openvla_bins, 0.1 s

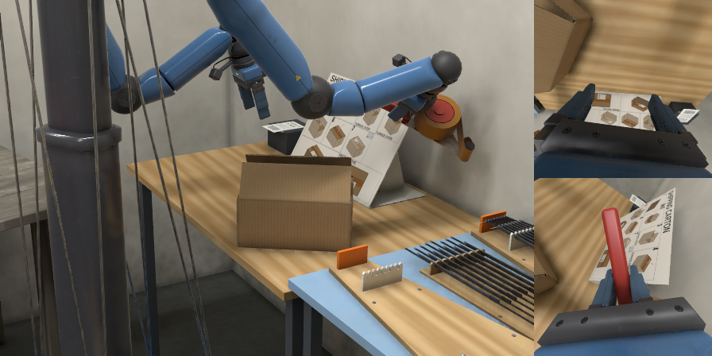R 328 -169 2105, -35 37 86, 49 -71 51, 26. L -28 -181 2181, 24 87 43, -39 -32 87, 94. Base. Camera 821, 0 -94 -34

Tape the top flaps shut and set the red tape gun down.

128 128 128 128 128 128 0 128 128 128 128 128 128 254 128 128 127
